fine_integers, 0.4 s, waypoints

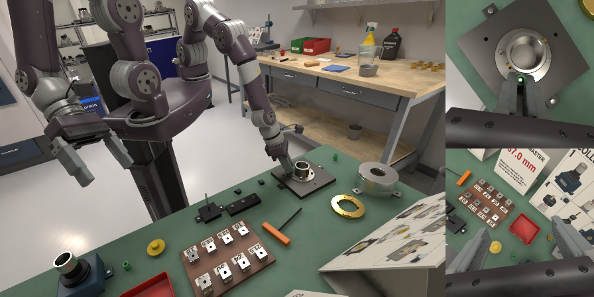R 124 -432 1174, 63 -27 -73, 2 -93 36, 94. L 466 -17 891, 41 1 -91, 0 -100 -1, 15. Base. Camera 475 -687 1420, -31 78 -54, 95 29 -12
12389,-43234,117356,26402,1920,9248,9400,46603,-1733,89116,-30640,89,-6640,1476,0,0,0

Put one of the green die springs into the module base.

12403,-43237,117351,26388,1924,9250,9400,46626,-1702,89055,-30645,75,-6631,2975,1,0,0
